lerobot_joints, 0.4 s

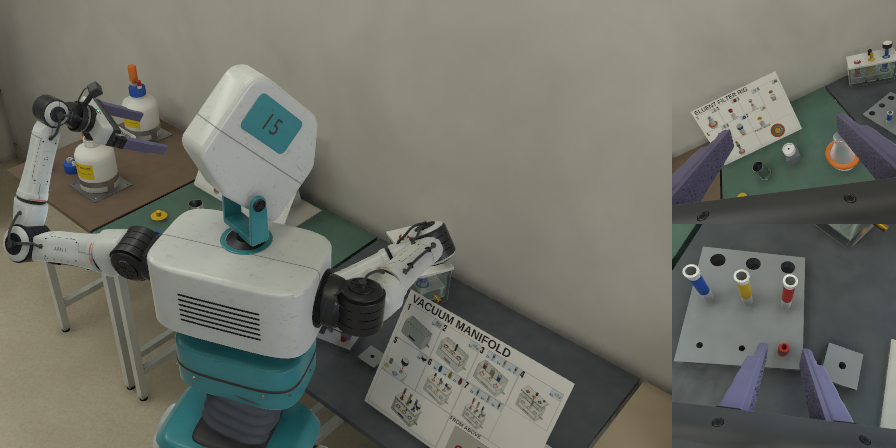R joints 84 17 -124 133 -142 94 140, 347 -110 66, 53 -12 -84, -22 -97 0, 40. L joints 9 74 50 110 -74 93 -20, 410 414 506, 74 -43 -51, -59 -78 -20, 128. Torso joints 399. Base. Camera -985 -523 1416, 77 25 -59, 32 -95 2
{"right_j1.pos": 84.0, "right_j2.pos": 17.4, "right_j3.pos": -124.3, "right_j4.pos": 133.1, "right_j5.pos": -142.4, "right_j6.pos": 93.7, "right_j7.pos": 139.6, "right_grip.pos": 32, "left_j1.pos": 9.0, "left_j2.pos": 73.9, "left_j3.pos": 50.4, "left_j4.pos": 109.8, "left_j5.pos": -74.1, "left_j6.pos": 92.6, "left_j7.pos": -20.5, "left_grip.pos": 100, "t1.pos": 398.8, "forward.pos": 0.0, "left.pos": 0.0, "turn_left.pos": 0.0}

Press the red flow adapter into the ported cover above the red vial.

{"right_j1.pos": 82.2, "right_j2.pos": 18.9, "right_j3.pos": -126.8, "right_j4.pos": 127.9, "right_j5.pos": -146.3, "right_j6.pos": 88.6, "right_j7.pos": 137.2, "right_grip.pos": 32, "left_j1.pos": 9.1, "left_j2.pos": 74.0, "left_j3.pos": 50.4, "left_j4.pos": 109.8, "left_j5.pos": -74.1, "left_j6.pos": 92.6, "left_j7.pos": -20.5, "left_grip.pos": 100, "t1.pos": 398.8, "forward.pos": 0.0, "left.pos": 0.0, "turn_left.pos": 0.0}
